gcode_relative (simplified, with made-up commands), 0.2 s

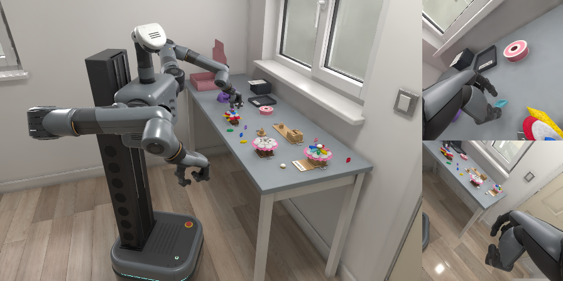R 343 -405 203, -1 0 -100, 74 67 -1, 8, tips 17 29 108, 25 63 109, 6 44 75, -13 40 67. L 342 579 35, 0 0 -100, -56 -83 0, 14, tips 17 -25 123, 25 -67 125, 6 -44 75, -13 -40 67. Base. Camera 546 -1100 757, -18 85 -49, 98 20 -1

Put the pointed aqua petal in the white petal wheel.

T2 G91 G1 X0.3 Y2.3 Z-2.0 A0.0 B0.0 C-2.0 S13.8
